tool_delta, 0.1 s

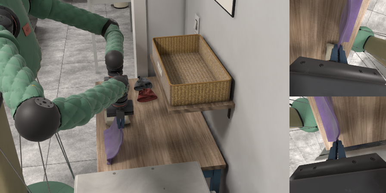R -132 897 1248, -2 99 14, 99 1 13, 4. L -159 901 1456, 1 99 -10, -99 0 -14, 3. Base. Camera 1871, -2 52 86, 100 3 0

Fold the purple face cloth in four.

R498517514498500500496 L498482514501500500502 B500500500
